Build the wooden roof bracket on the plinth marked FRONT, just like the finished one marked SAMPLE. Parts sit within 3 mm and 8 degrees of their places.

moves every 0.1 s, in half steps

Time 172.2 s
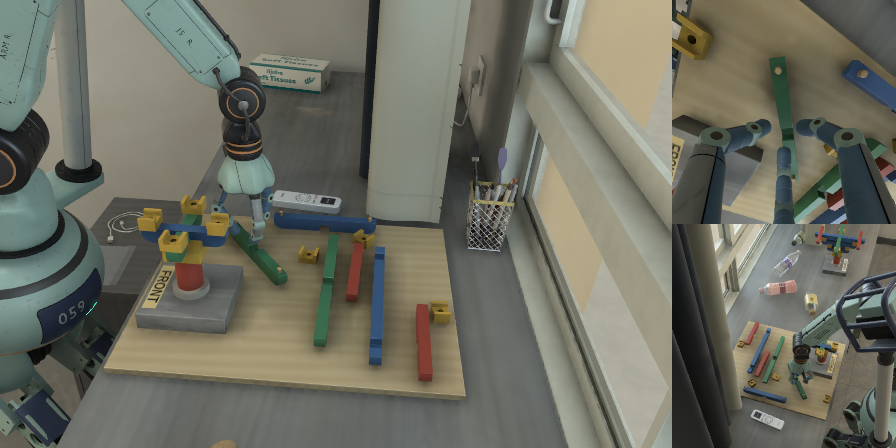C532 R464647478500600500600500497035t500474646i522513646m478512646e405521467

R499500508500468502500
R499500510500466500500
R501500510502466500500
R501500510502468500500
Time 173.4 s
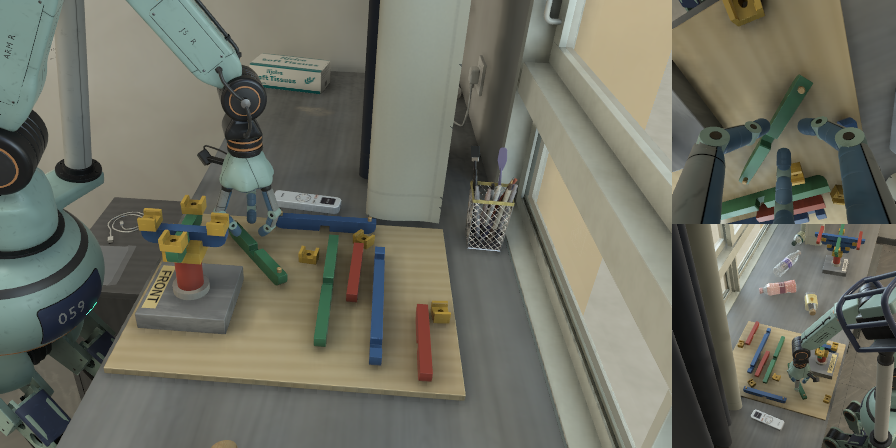C532 R464648482501600500584499554037t500473646i523513647m477513647e406521468

hold
R498510500500496502500
R496520499500492502500
R498528500
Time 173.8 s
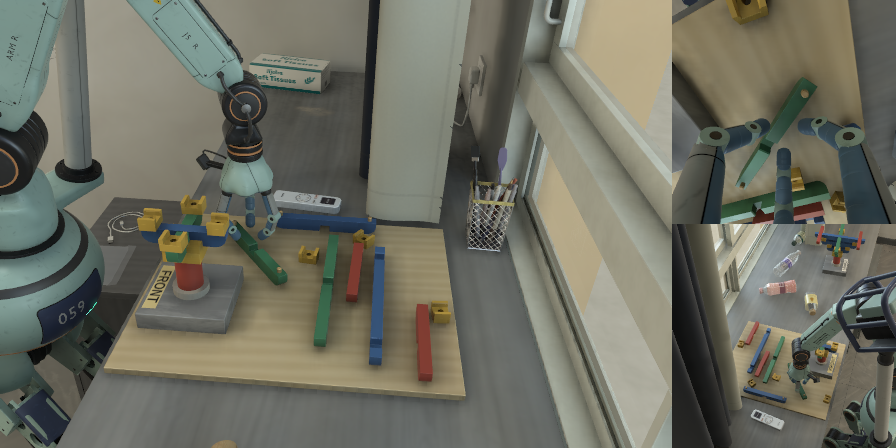C532 R463651482500600500582500557037t500473646i523513647m477513647e408522468

R500528500
R500522500
R500512500
R500504500
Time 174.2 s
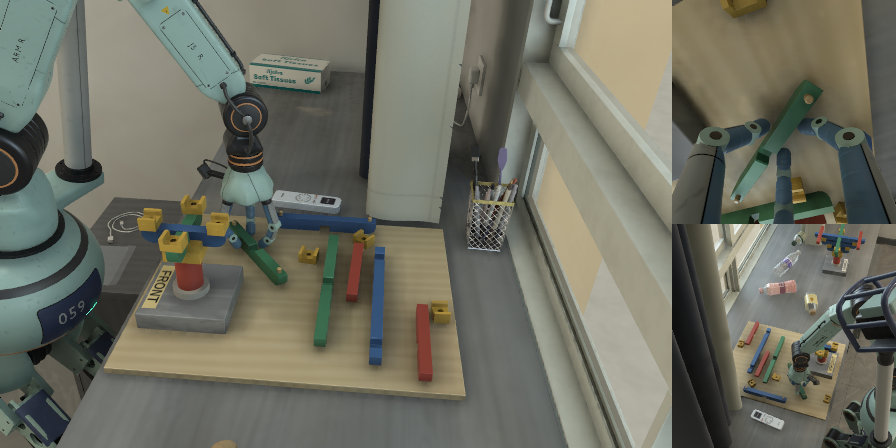C532 R463655482500600500582500557037t500473646i523513647m477513647e411523469

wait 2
Rt500512500i490494500m510494500
hold
Rt500504500i497498499m503499499
Rt500508495i489493493m511493493
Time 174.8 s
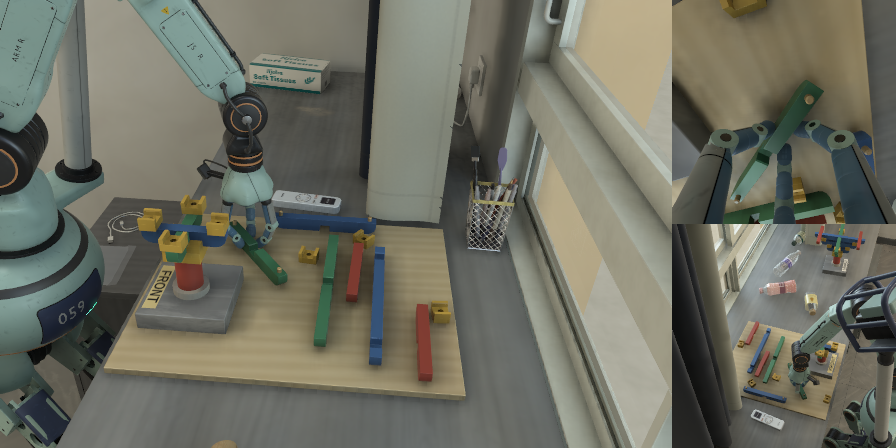C532 R463655482500600500582500557024t500480648i517511648m484510648e411523469

Rt500520487i477485482m523485482
Rt500530480i467479472m532480472
R500492500t500531480i475480478m526480478
R500476500t500532479i476480478m520479481
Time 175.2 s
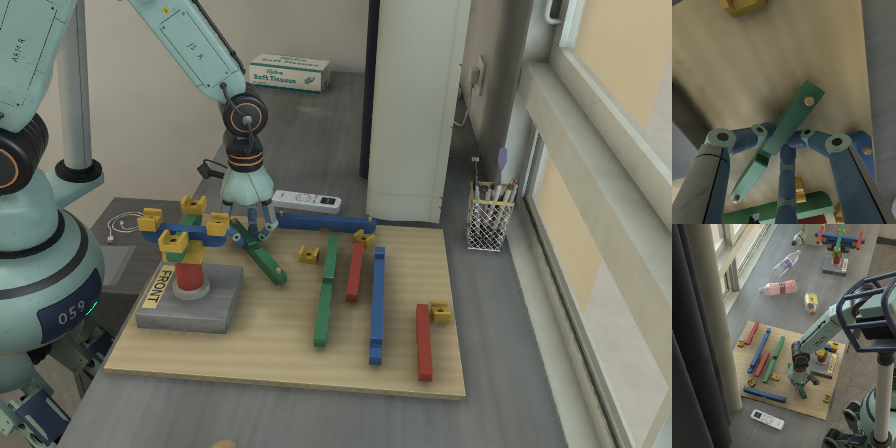C532 R463655482500600500582500557010t500481645i505509640m494509641e411523469

R500450500t500530481m525480477
R498424500
R498408500
R498402498500502502500i477480477m525480476
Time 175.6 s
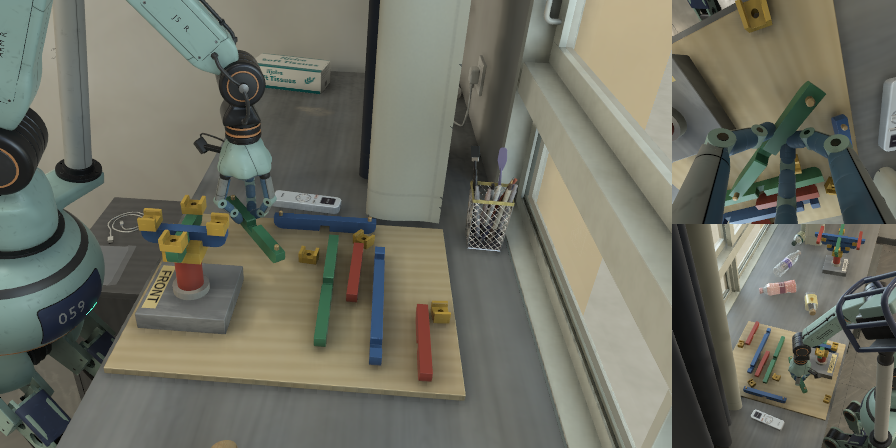C532 R463640482500600500582500557010t500481645i504509641m494509642e400518467

R497404494500504502500
R495404491500504500500
R494404487498508500500
R491406481498512502500
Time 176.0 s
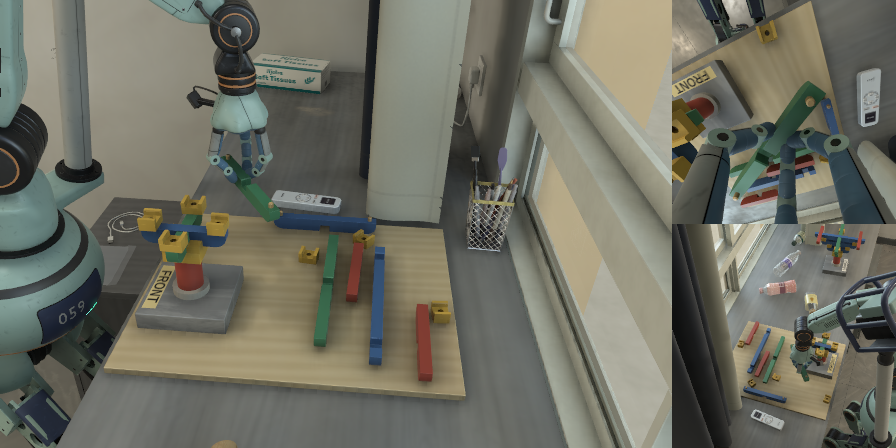C532 R462618480500600500585500553010t500481645i504509641m494509642e386515465

R486414472498518502500
R481428461498524502500
R476444454498530502500
R475466450498532502500
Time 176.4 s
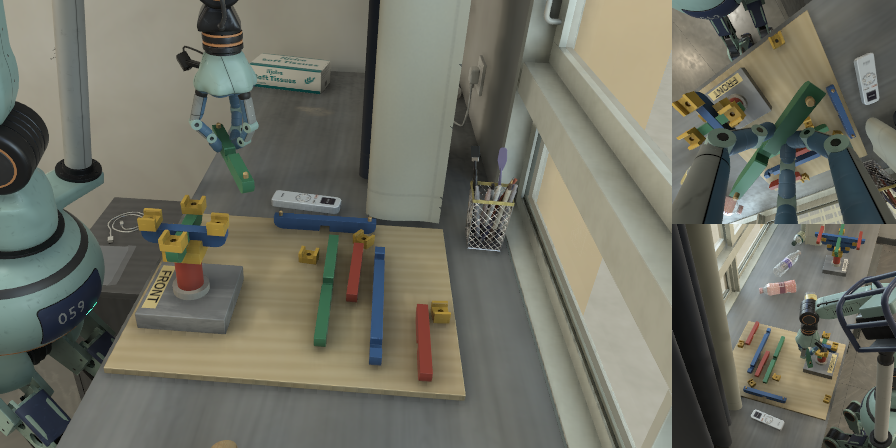C532 R458602473500600499592501538010t500481645i504509641m494509642e376513464

R473480446496534501500
R473492446495534503500
R473500446495534503500
R475508448496532501500
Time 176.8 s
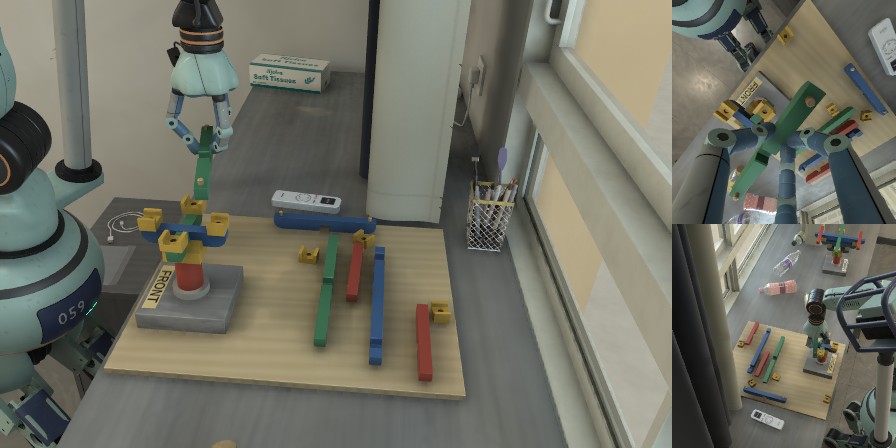C532 R452600461497600497599503513010t500481645i504509641m494509642e370513465

R476514452496530501500
R478520457498528502500
R482520467498520502500
R491520481498512502500
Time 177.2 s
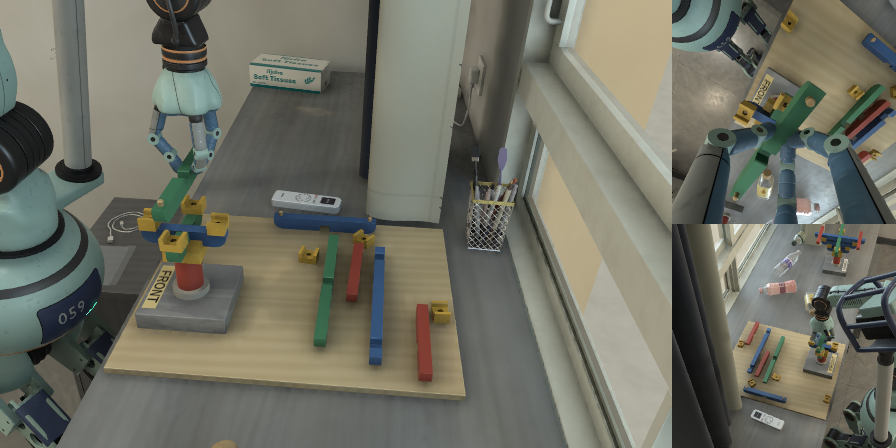C532 R447604452496600496600504494010t500481645i504509641m494509642e368513467

R497514492
R498508498500502500500
R498504500
R500502500498500500500
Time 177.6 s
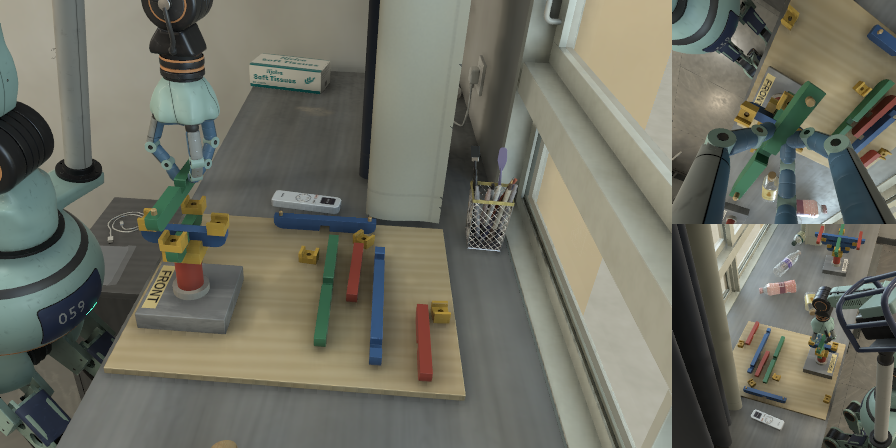C532 R447606451496600496600504491010t500481645i504509641m494509642e369513467

hold
hold
hold
R500512500500498500500
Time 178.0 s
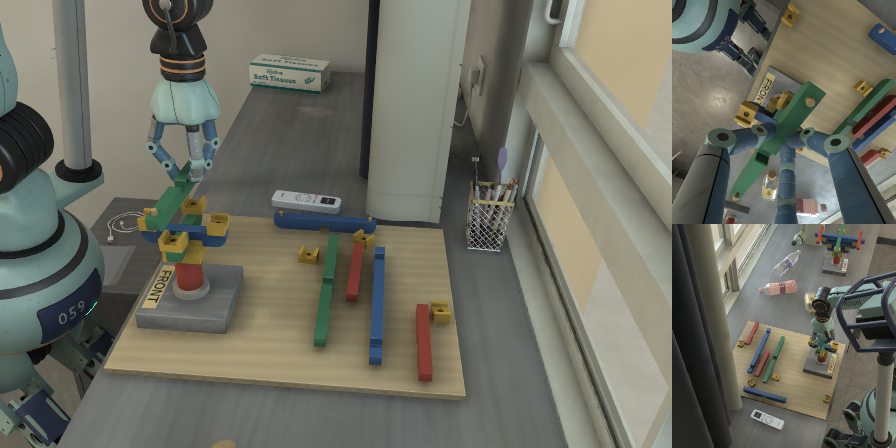C532 R447606451496600495600504491010t500481645i504509641m494509642e369513467

R502524500500496500500
R502528502500494498500
R502524502
R500516502500498500500
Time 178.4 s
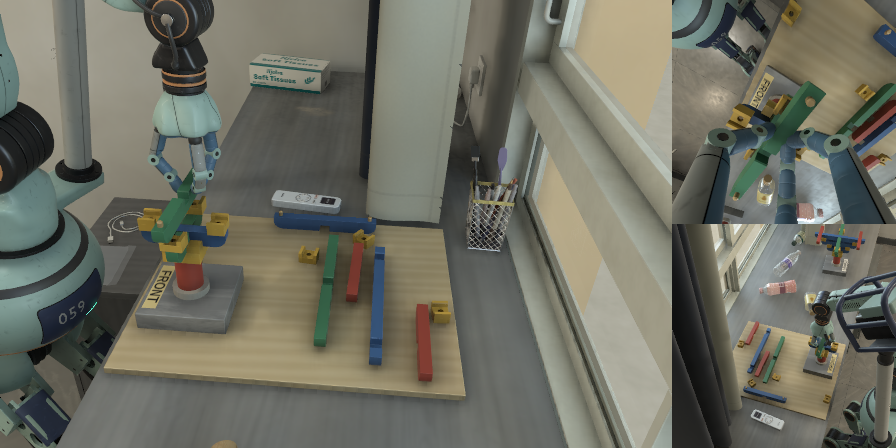C532 R447611451497600496600503494010t500481645i504509641m494509642e371513467

R500510500500498500500
hold
hold
hold
hold
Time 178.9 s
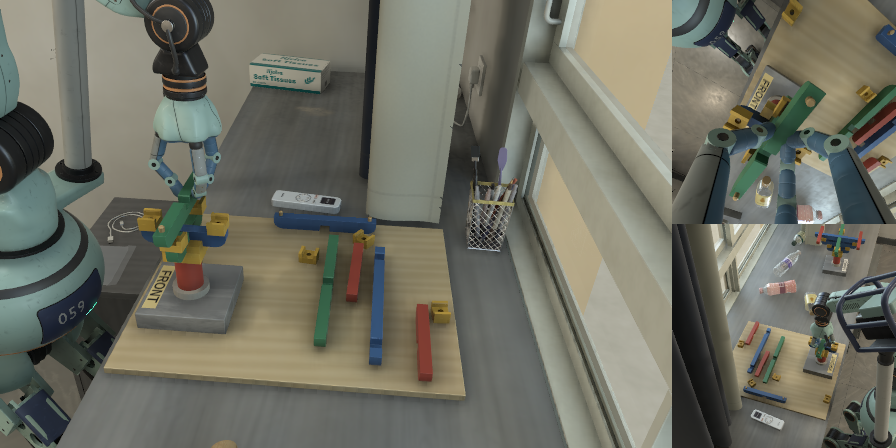C532 R447613451497600496600503495010t500481645i504509641m494509642e371513466

hold
R500504500
R498508500
R498512500
R500512500
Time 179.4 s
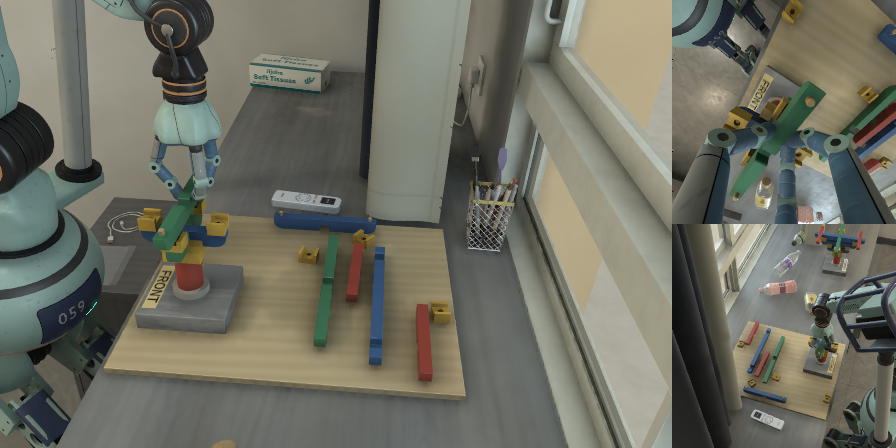C532 R447614451497600496600503495010t500481645i504509641m494509642e372513466

R500508500
R500504500
hold
hold
hold
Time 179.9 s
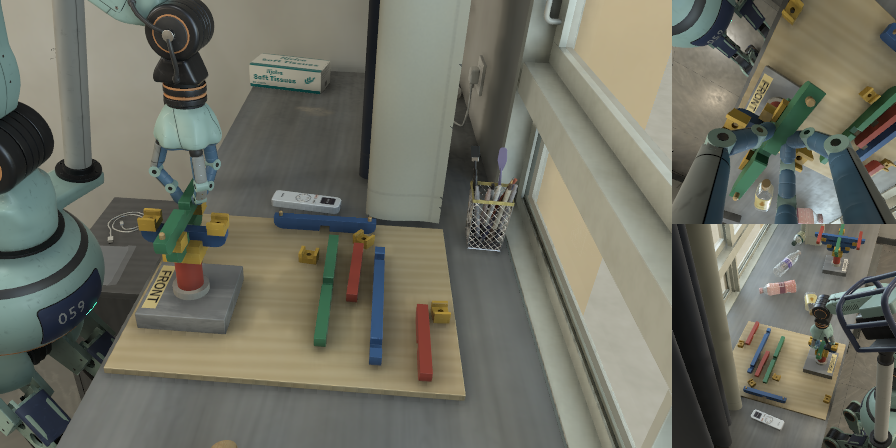C532 R447616451497600496600503495010t500481645i504509641m494509642e373513466

Rt500516492i487489490m514489490
Rt500499500i499500500m501500500
R500498500t500498500i502501500m498501500
R502496500t500496500i503502500m497502500
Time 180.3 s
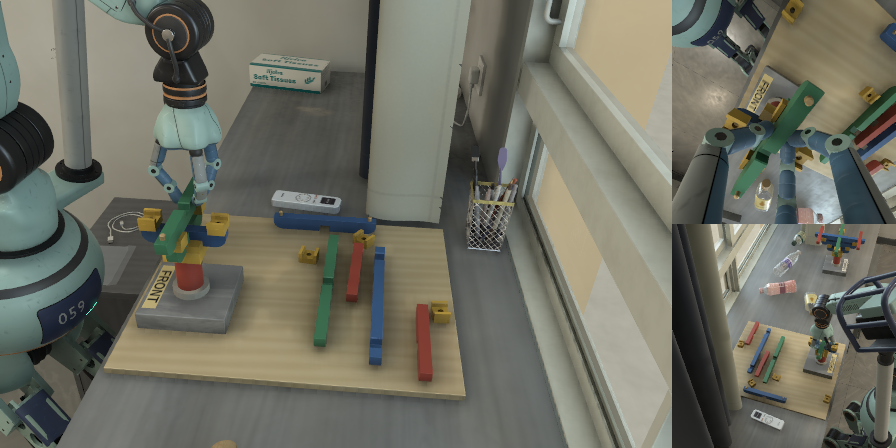C532 R447615451497600496600503495015t500478646i506510642m492510643e372513466

R502496500t500495500i508503501m492503501
R500496500t500494500i511503503m489503503
R500492500t500497501i512502504m489502504
R500486500t500500501i510501504m491502503
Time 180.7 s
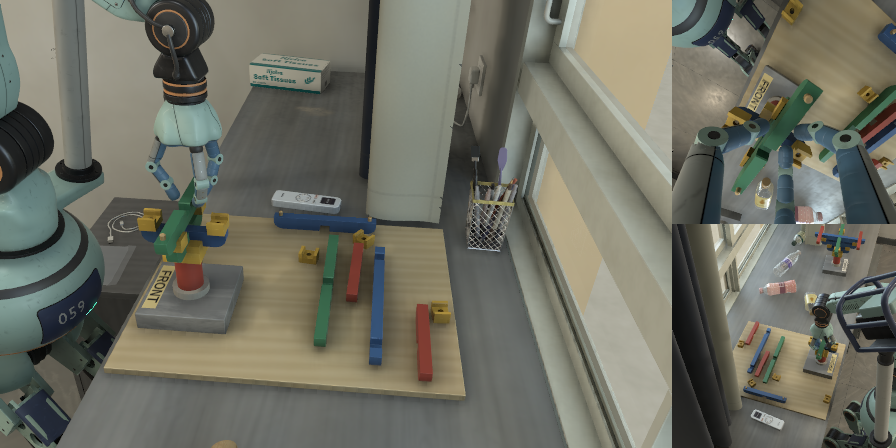C532 R447614451497600495600503495031t500473646i517513645m482512645e372513466

R500470500
R502454502502502500500i504501501
R507448511502510500500m498500500
R515454522500520500500
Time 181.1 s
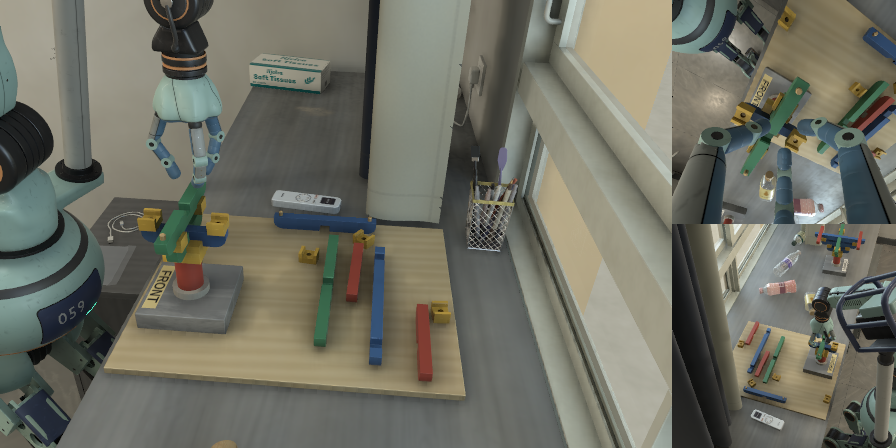C532 R448604453497600496599503490036t500474647i522513646m478513646e369513467

R522476531500528500500i501500500
R527500536502534500500
R529514538502536498500
R529522540502536498500
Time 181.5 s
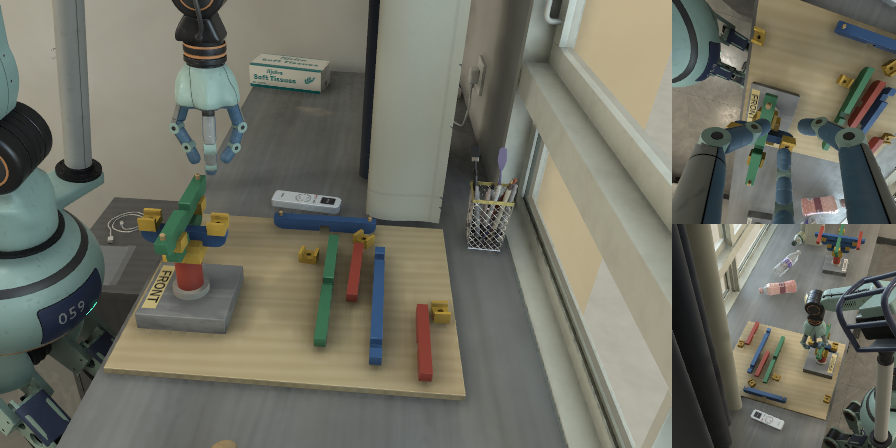C532 R454604461497600497594502465036t500474647i523513646m477513646e373513465

R529526538502536498500
R529530538502536498500
R529532538502534498500
R527532540502536498500
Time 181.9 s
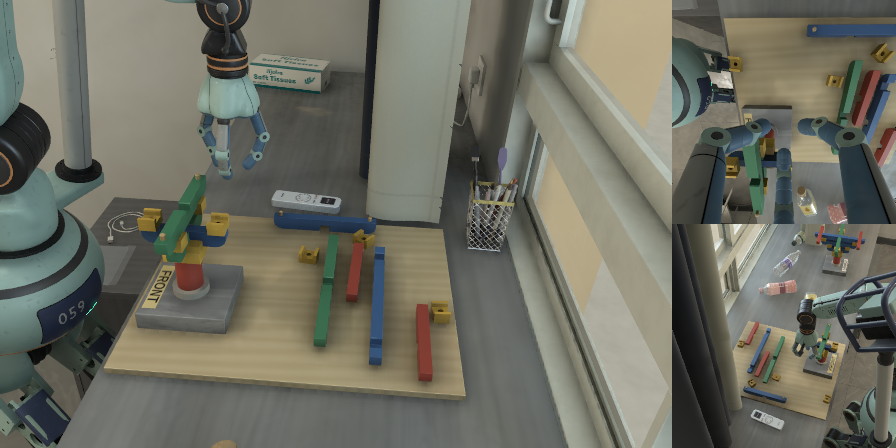C532 R460611469497600499581502441036t500474647i523513646m477513646e381514464

R527534538500536498500
R527536538500534498500
R529540540502536498500
R529540540502536498500
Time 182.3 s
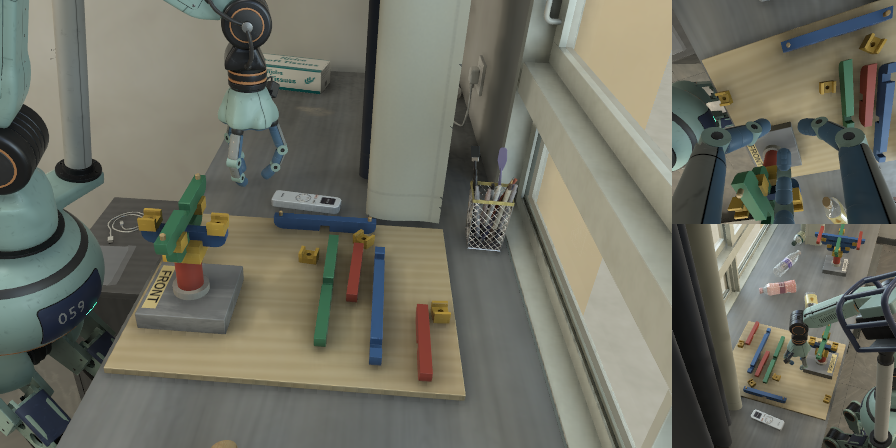C532 R466619478497600500562502422036t500474647i523513646m477513646e391516465

R529540538500536498500
R529540538500536498500
R529542540500536498500
R527544538500534498500
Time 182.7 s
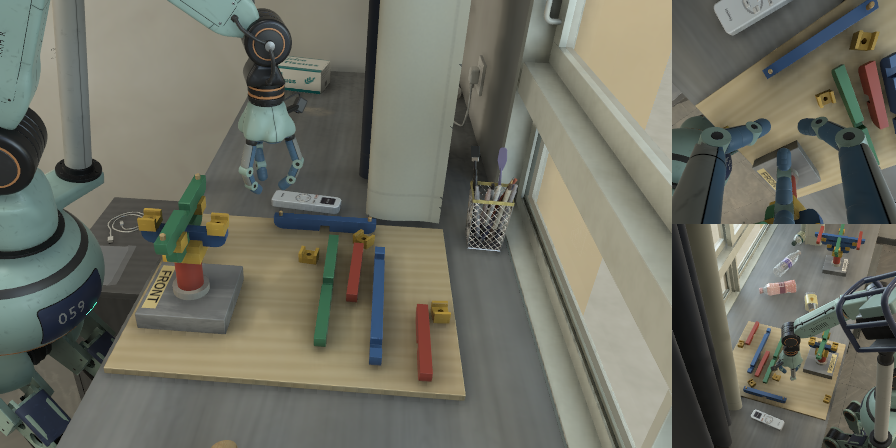C532 R473628486498600500539501408036t500474647i523513646m477513646e401519468

R529546540500536498500
R529546540500536498500
R529548538500536498500
R527548536500534498500
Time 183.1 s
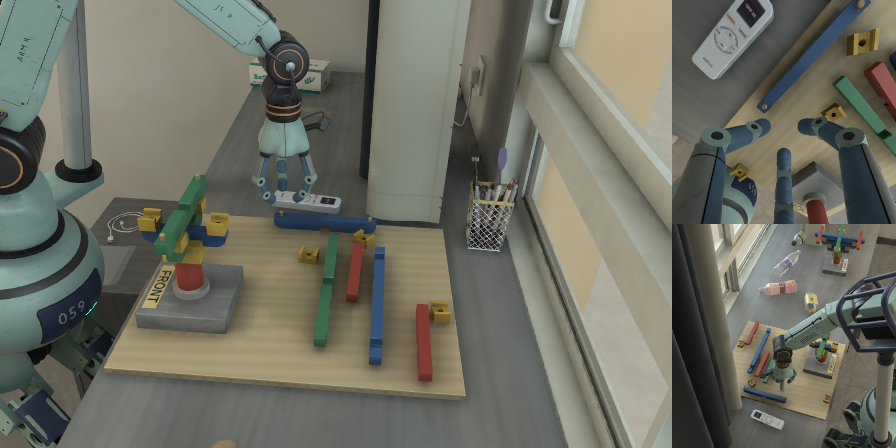C532 R479639495499600500513500401036t500474647i523513646m477513646e412524472

R524544534501530496500
R520542529500526498500
R515534522502518498500
R508524513502512498500
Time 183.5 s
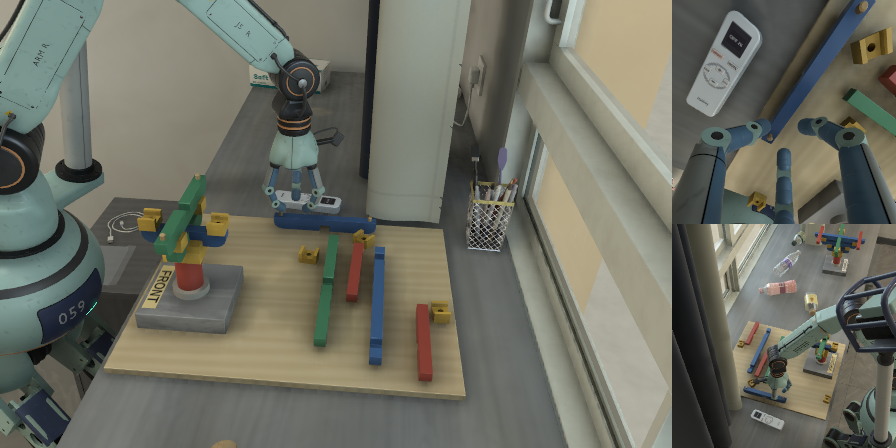C532 R483647500500600501496501400036t500474647i523513646m477513646e420528476

R503512505
R502506502500502500500
hold
hold
hold
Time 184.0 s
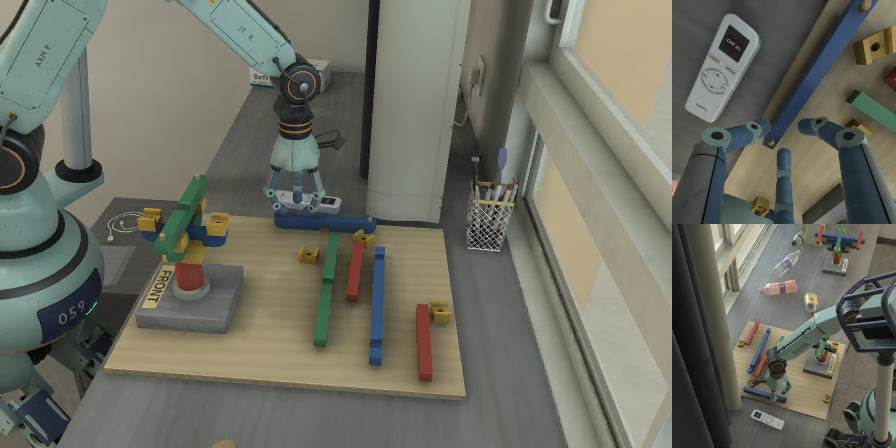C532 R483648501500600501494501400036t500474647i523513646m477513646e421529477

R502512498498502500500
R502522498
R502530498500502500500
R500530498
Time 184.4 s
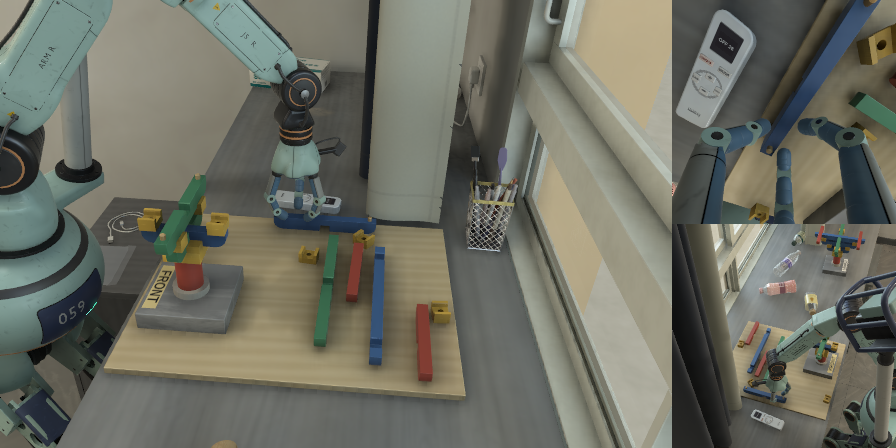C532 R484652501500600500493500400036t500474647i523513646m477513646e423531477

R500522500
R500514500
R500506500
hold
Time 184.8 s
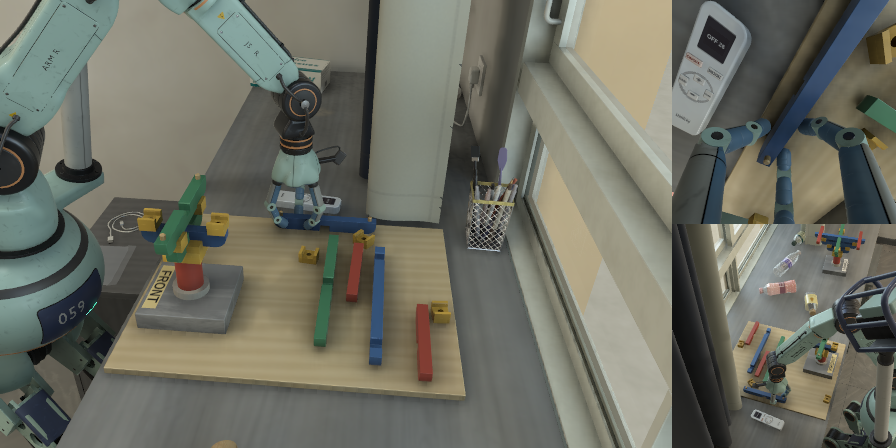C532 R484656500500600500492500400036t500474647i523513646m477513646e425532478

hold
Rt500512500i490494500m510494500
hold
Rt500503500i495497500m505497500
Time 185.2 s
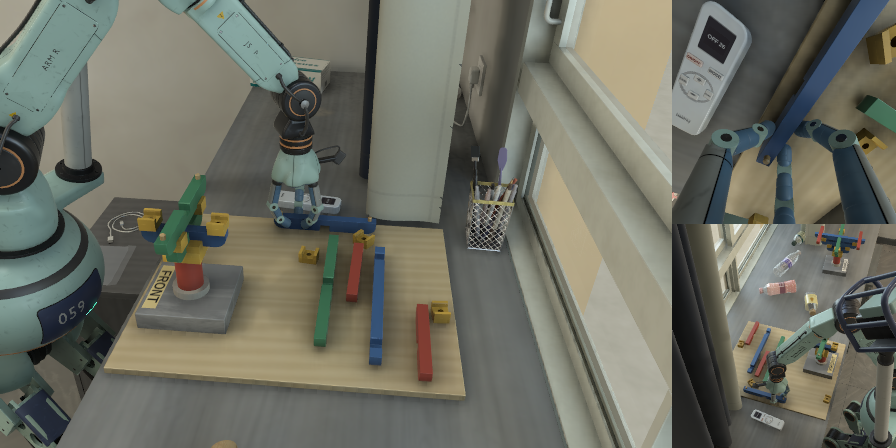C532 R484656501500600500492500400023t500480648i517511647m483511647e425532478

Rt500509495i490493494m510493494
Rt500521487i478485483m522485483
Rt500529482i472481477m528482477
R500490500t500530480i473481476m526481476
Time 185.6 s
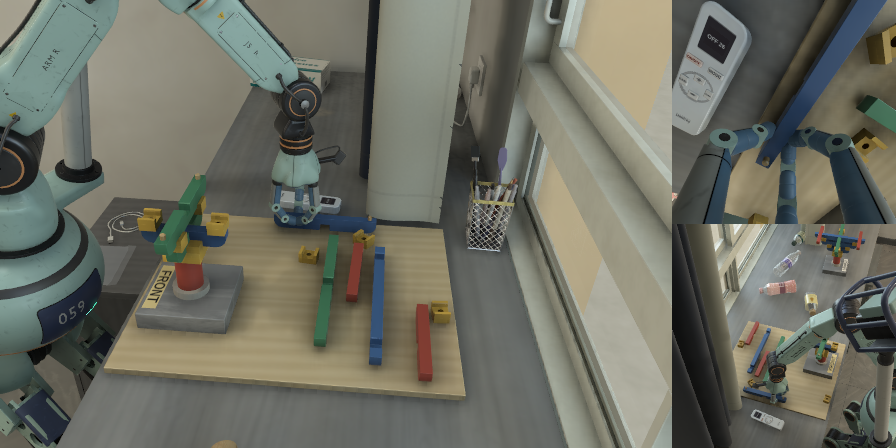C532 R484656500500600500492500400011t500481646i506509641m495510641e425532478

R500474500t500531479i479480480m520480480
R496452497t500530480i477481477m522481478
R493432493
R482420483t500529481
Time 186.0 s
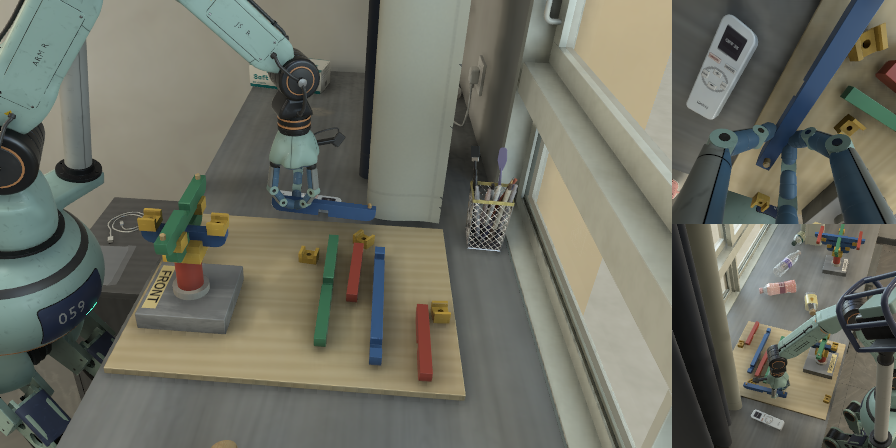C532 R483644499500600500493500400011t500482645i505510641m495510641e419528476

R468416467500500498500
R458418456
R454422451
R452426449500500500500
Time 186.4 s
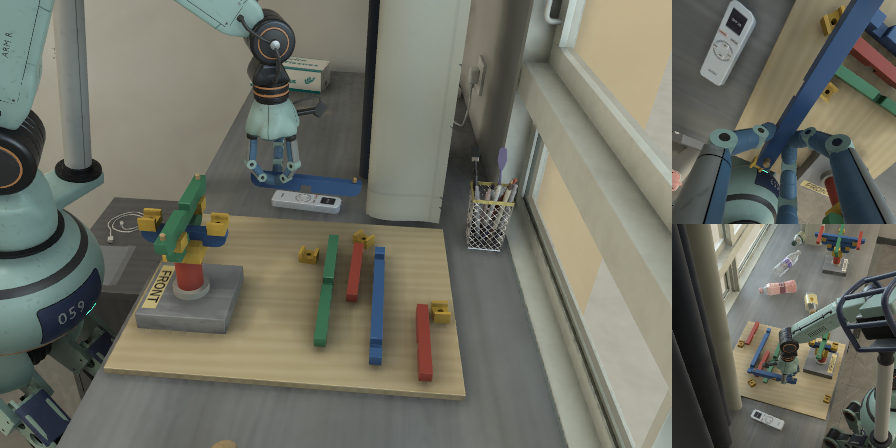C532 R474627490502600501493501400011t500482645i505510641m495510641e403520470

R451428447
R447430442500502498500
R445436442
R444438440500500500500
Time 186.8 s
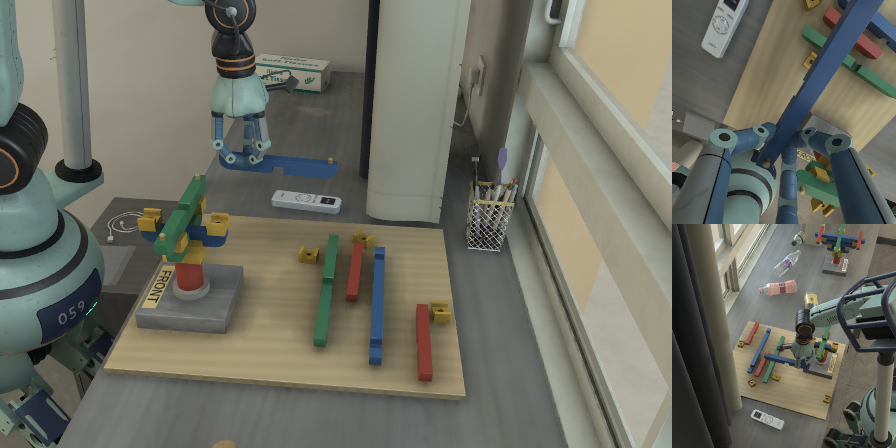C532 R462612478504600501492502400011t500482645i505510641m495510641e384514464

R442442438
R440448435500500500500
R439454431500500498500
R435462429
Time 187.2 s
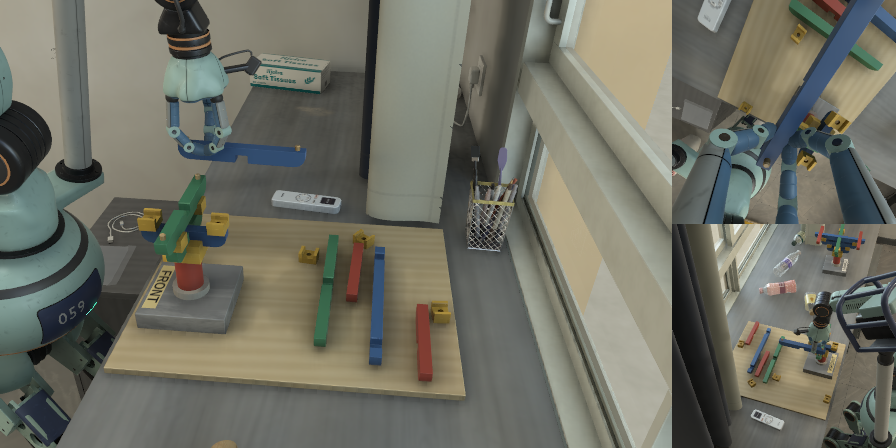C532 R449601464505600503492503400011t500482645i505510641m495510641e365513465

R433474428500500500500
R435484429500500500500
R437496431
R446508440498500500500
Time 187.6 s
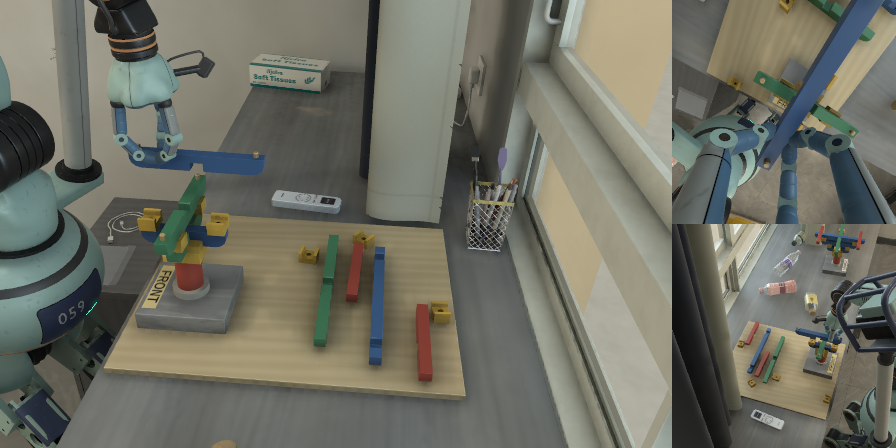C532 R435598449506600504492504400011t500482645i505510641m495510641e352514474

R460518454
R472522466498500500500
R485520480
R493516491
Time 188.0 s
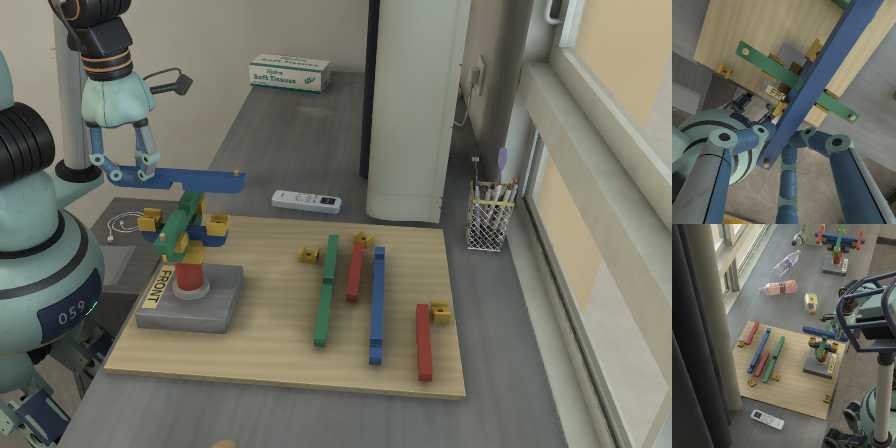C532 R430602443507600503492504400011t500482645i505510641m495510641e352514481

R498510498
R498506498
hold
R500500500
hold
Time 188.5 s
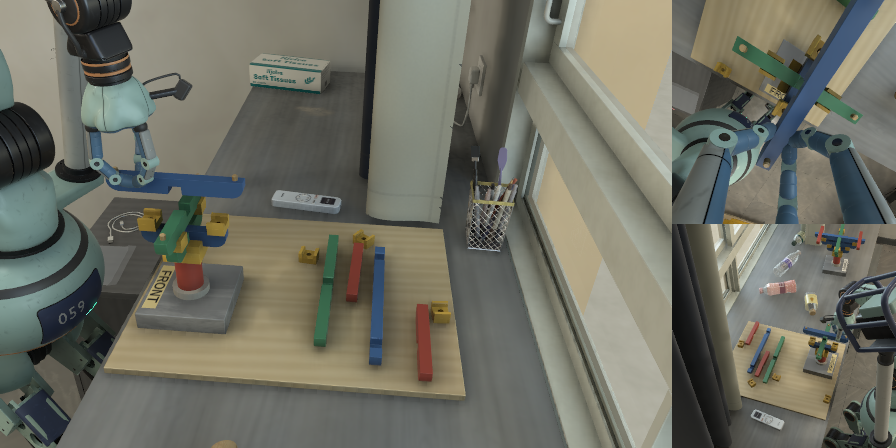C532 R430604443506600503492503400011t500482645i505510641m495510641e353514481

hold
R502508500
R504518499502502498500
R506524499
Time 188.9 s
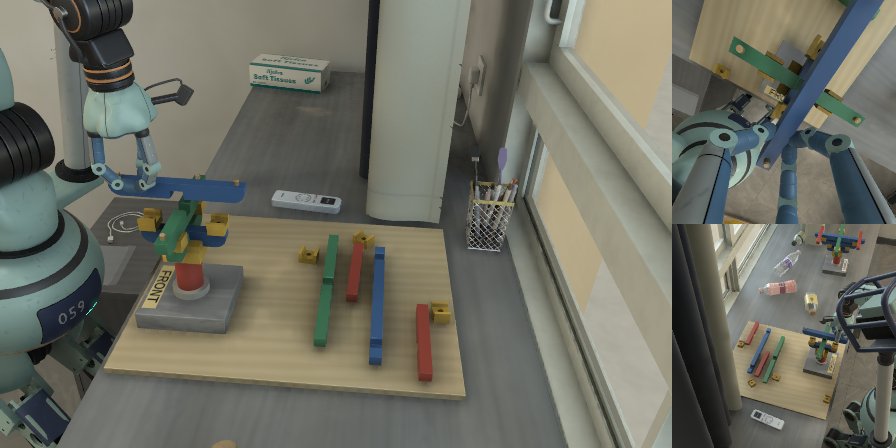C532 R430606442507600504491504400011t500482645i505510641m495510641e354514480

R506524499502502498500
R502520500502500500500
R500514500
R500512500
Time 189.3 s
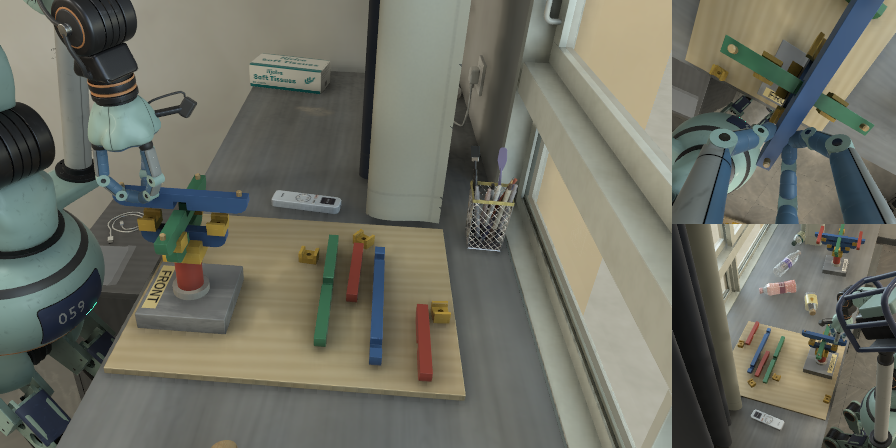C532 R431610443507600505491505400011t500482645i505510641m495510641e356513479

R500514500
R500516500
R500518500
R500516500
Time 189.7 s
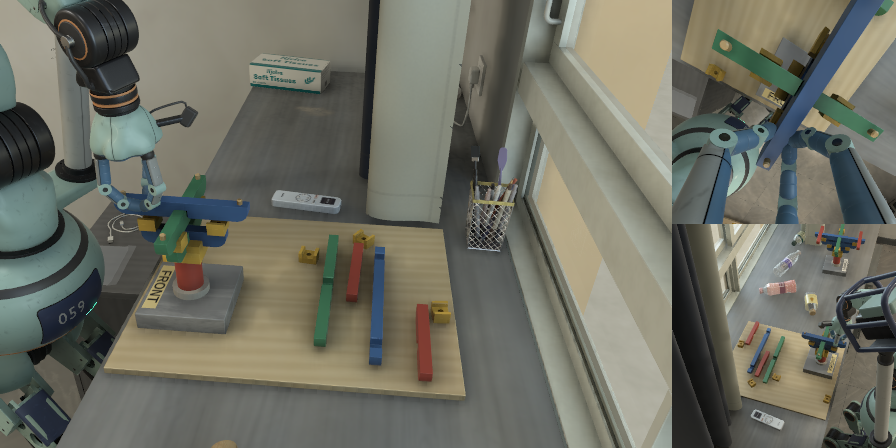C532 R431614443507600505491505400011t500482645i505510641m495510641e358513478

R500514500
R500510500
R500508500
hold
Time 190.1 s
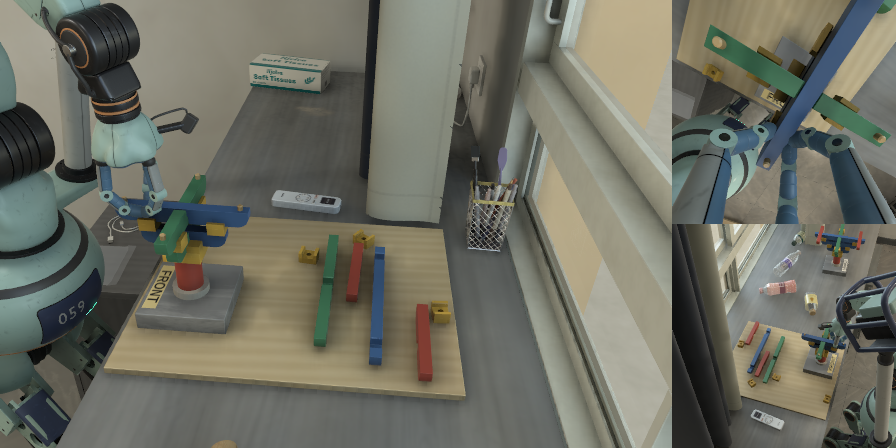C532 R431616443507600505491505400011t500482645i505510641m495510641e359513478

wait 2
Rt500516492i487489490m512489491
R500498500t500501500i499500500m501500500
Rt500498500i502501500m498501500
R500496498t500496500i503502500m497502500
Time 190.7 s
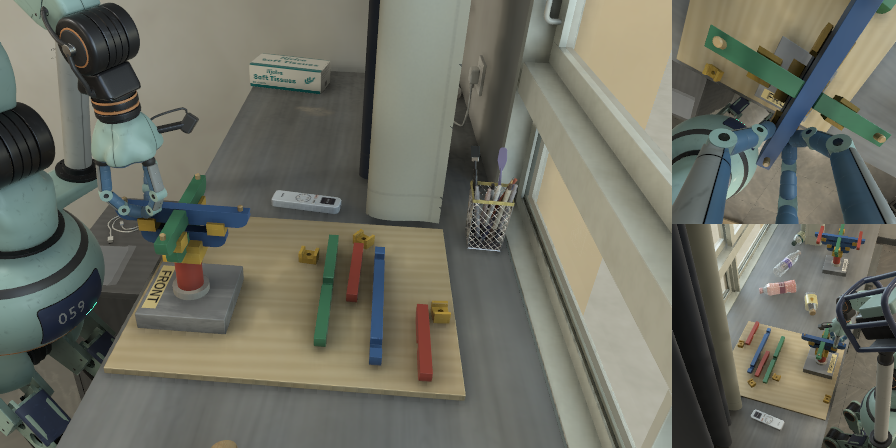C532 R431616443507600505491505400014t500480646i507511642m494511642e359513478

R500496498t500494499i508502501m493502501
R500496500t500494500i510502503m490502503
R500494500i511501504m488501504
R500486500i509501503m490501504
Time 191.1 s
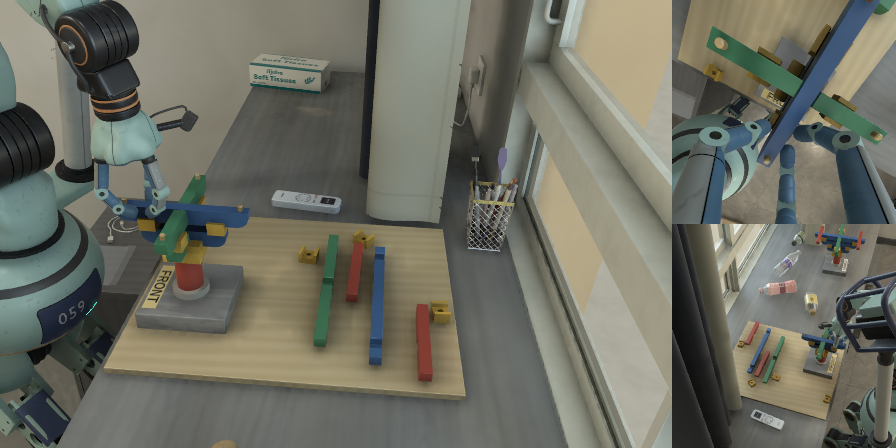C532 R431615442507600505491505400029t500474646i516513644m484513644e359513478

R500472500t500500501i506500502
R504456503500502500500i504500501m496500501
R522452513500508500500
R545456524500514502500
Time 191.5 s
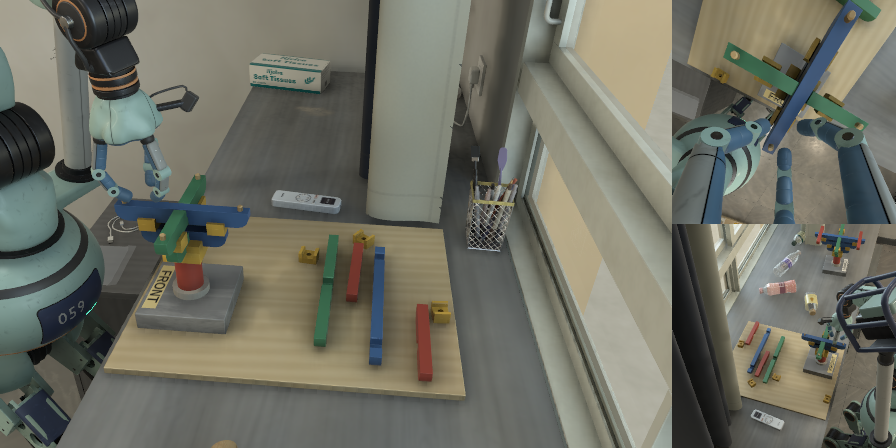C532 R433607443507600504489505401035t500474647i522513646m478513646e356513478

R568472536499520504500
R579492543500522502500
R584510548500524502500
R583526546500524502500
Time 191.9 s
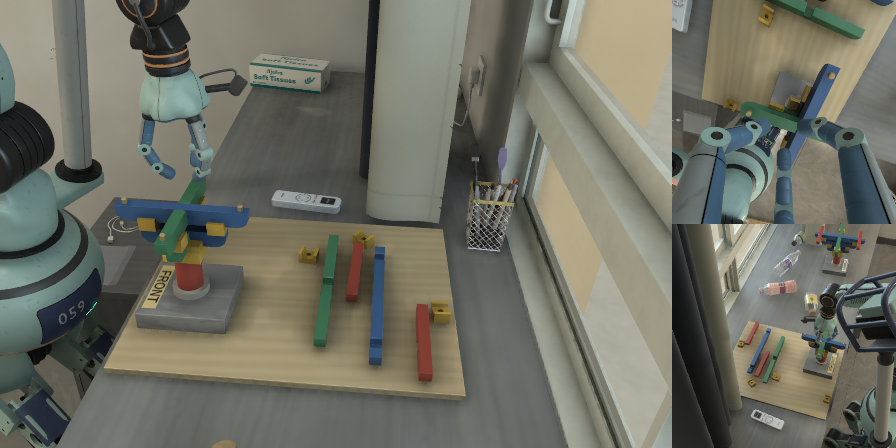C532 R449604452505600502473503404036t500474647i522513646m477513646e365513468

R579542543500524502500
R573550540502522502500
R569558540502520500500
R568564537500520500500
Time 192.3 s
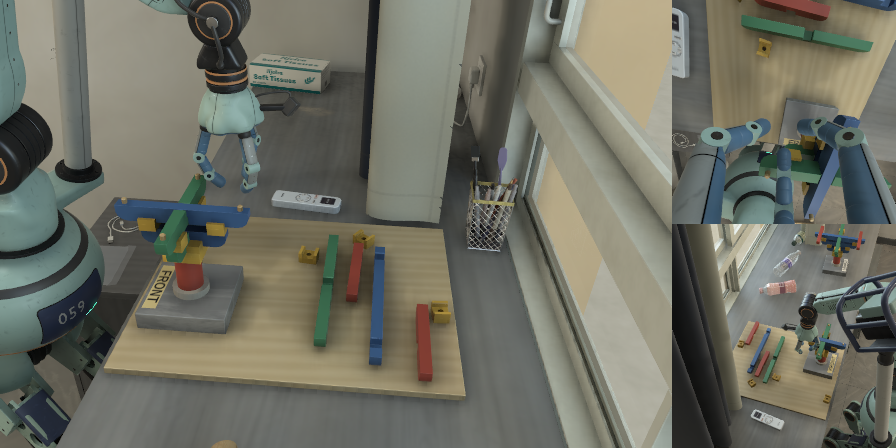C532 R465614461503600501457502410036t500474647i522513646m477513646e384514464

R564568535500518500500
R562572533500518500500
R558574530500518500500
R554576530502516500500
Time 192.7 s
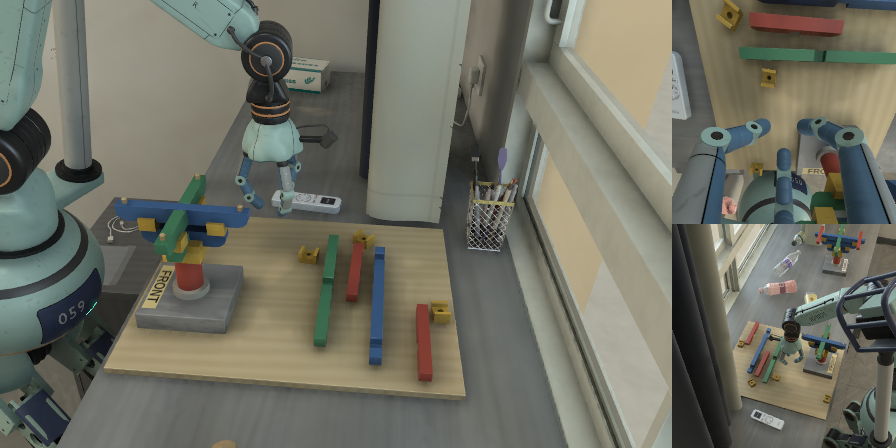C532 R478629469501600500445500416036t500474647i522513646m477513646e404520465

R549572527502514500500
R545570522500514500500
R536558517500512500500
R528550514500508500500
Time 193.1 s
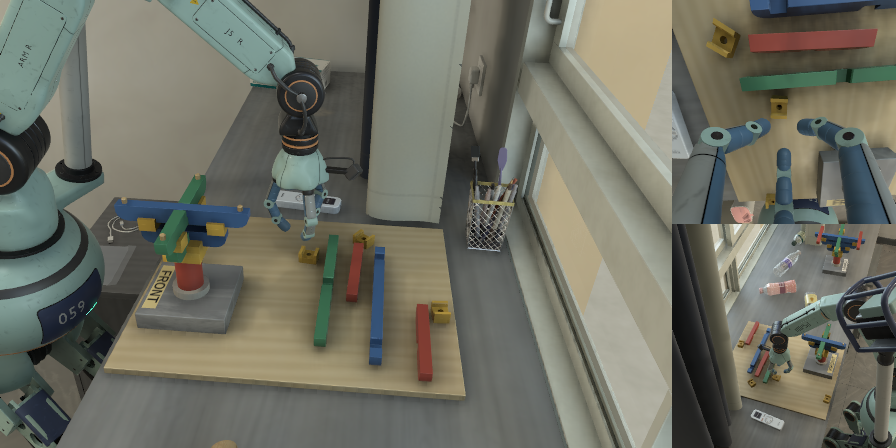C532 R488644474500600500437500422036t500474647i522513646m477513646e419528467

R519536511500504498500
R511524508500504498500
R504514503
R502508500
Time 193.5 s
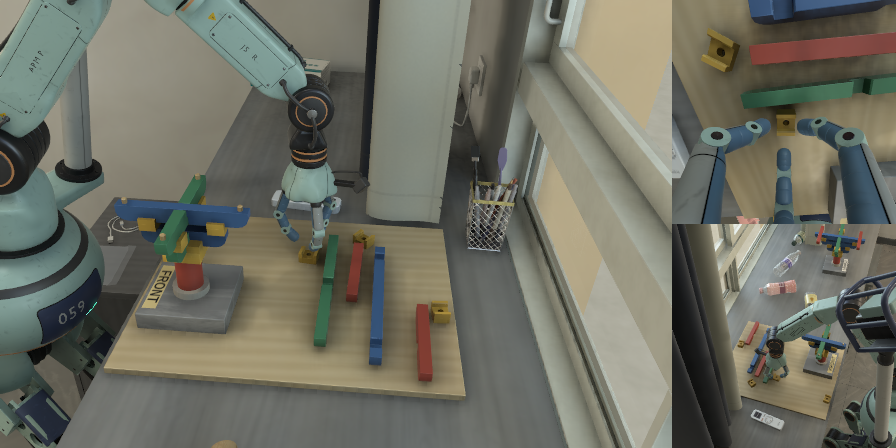C532 R491650475500600500435500424036t500474647i522513646m477513646e424531468

hold
hold
hold
R500512498t500498500i502501501m498501501
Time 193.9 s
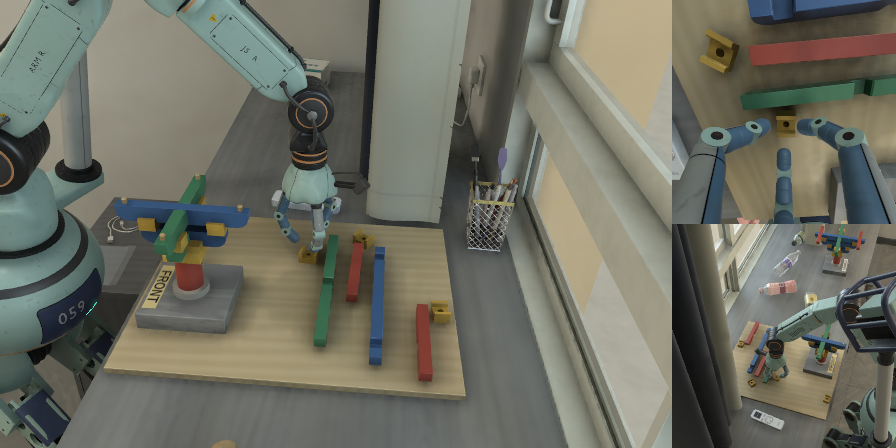C532 R491650475501600500435500424036t500474647i522513646m477513646e424531468

R500526498
R500534498502502502500t500498500i502501500
R500534500
R502526500500500500500
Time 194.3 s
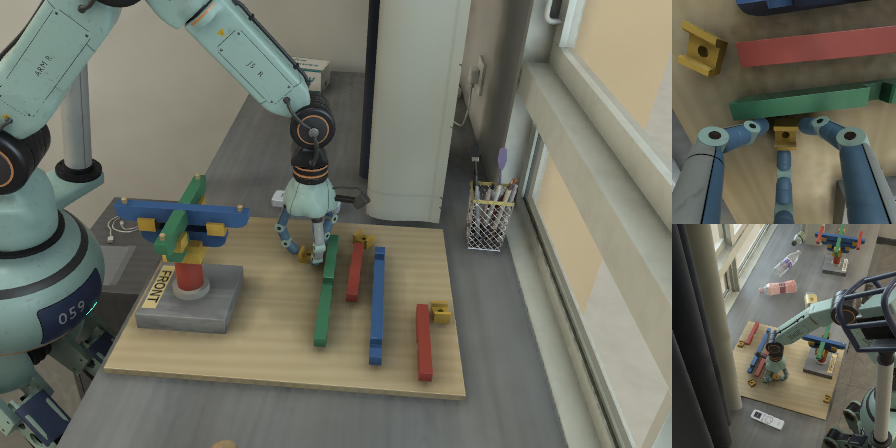C532 R491657475499600501434500425040t500472647i524514646m476514647e427534468

R500518500
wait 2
Rm499501500
hold
Rt500506500i496498500m504498500
hold
